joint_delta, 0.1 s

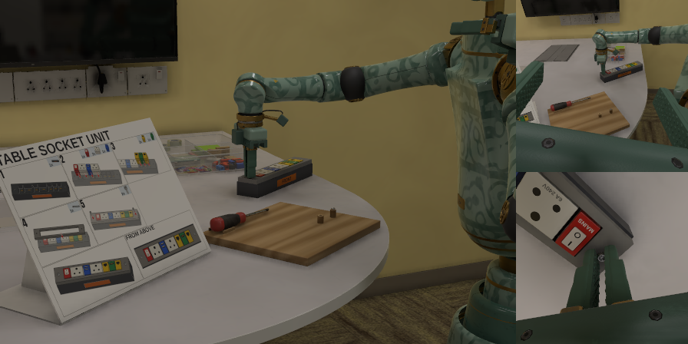R joints 82 37 -69 67 -144 111 147, 623 -307 62, 1 -1 -100, -40 92 -1, 8. L joints 33 46 79 140 -77 117 -42, 221 307 445, 53 -85 -7, -82 -49 -30, 110. Torso joints 231. Base. Camera 607 1715 545, 0 -97 -23, -100 0 0

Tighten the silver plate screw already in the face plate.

R501501499501501501498492 B500500500
